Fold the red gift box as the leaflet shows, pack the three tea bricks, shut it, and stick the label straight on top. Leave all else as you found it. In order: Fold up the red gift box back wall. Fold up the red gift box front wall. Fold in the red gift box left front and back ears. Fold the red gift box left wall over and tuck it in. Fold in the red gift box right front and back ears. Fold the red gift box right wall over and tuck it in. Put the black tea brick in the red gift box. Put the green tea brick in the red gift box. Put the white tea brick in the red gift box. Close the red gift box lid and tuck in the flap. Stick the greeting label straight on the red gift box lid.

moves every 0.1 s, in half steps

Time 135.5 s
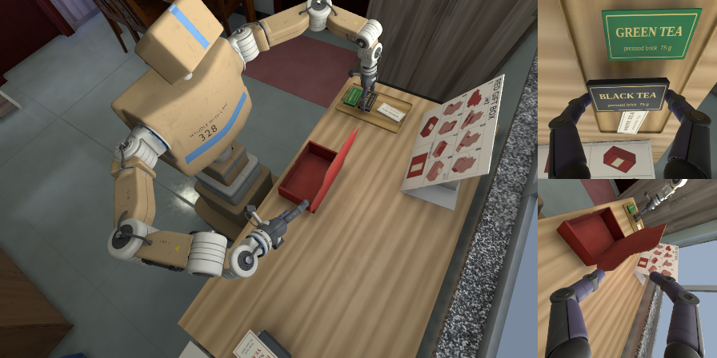C562 R505670315554550568562422507066t500459646i500541647e412642288 L592727464519598489549500587103t500561647i500442647e532645496

L428456438496504500500
L411466419496504500500e492484514
L407472411494502500500e498484498
L409476405494502500500e504484482
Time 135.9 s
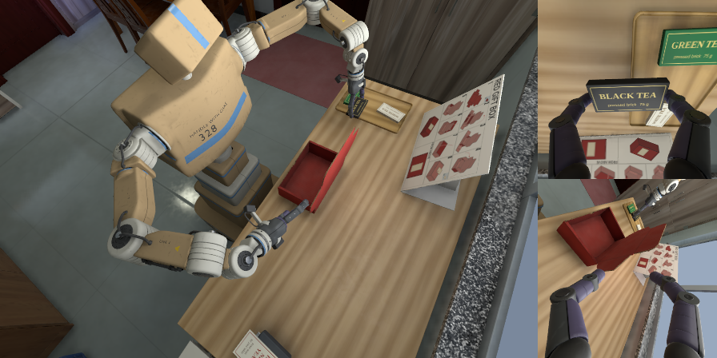C562 R505670315554550568562422507066t500459646i500541647e412642288 L575721448520597486551503586103t500561647i500442647e530642501

L415478405496502500500e510482466
L417474399
L423470395498502502500
L427470393e511458410
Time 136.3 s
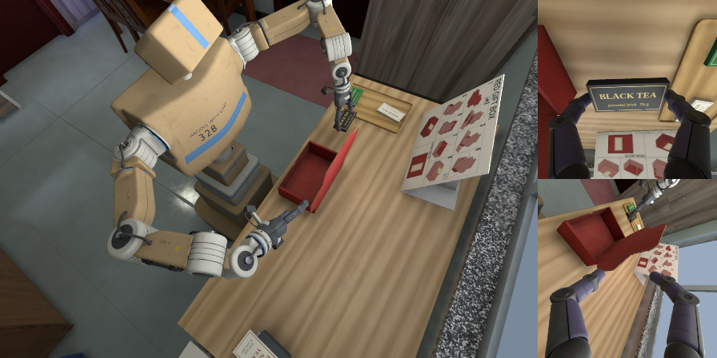C562 R505670315554550568562422507066t500459646i500541647e412642288 L559716427520597484551503586103t500561647i500442647e532637491

L431472396500500504500e507460402
L431474394e501464392
L433480392500500504500e491464388
L437484386e481468378
